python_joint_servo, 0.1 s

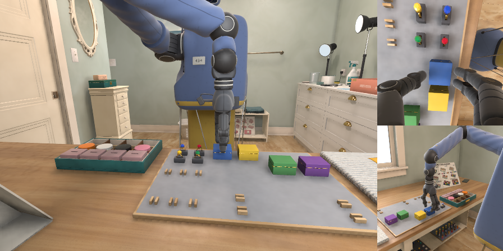R joints 110 12 -114 119 -64 7 14, 577 71 825, 0 0 -100, -100 -3 0, 62, tips 0 -43 176, 15 41 178, -15 41 178. Torso joints 586. Base. Camera 1246 64 1059, -95 -16 -26, -15 99 -2
arm.servo_j([1.915, 0.207, -1.984, 2.081, -1.116, 0.131, 0.239])
arm.gripper.move(0.062)
arm.move_thumb(0.000, -0.043, 0.176)
arm.move_index(0.015, 0.041, 0.178)
arm.move_middle(-0.015, 0.041, 0.178)
torso.move(0.586)
base.move(0.000, 0.000, 0.000)

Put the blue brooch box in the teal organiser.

arm.servo_j([1.899, 0.205, -1.992, 2.079, -1.112, 0.112, 0.237])
arm.gripper.move(0.057)
arm.move_thumb(0.000, -0.039, 0.176)
arm.move_index(0.015, 0.037, 0.178)
arm.move_middle(-0.015, 0.037, 0.178)
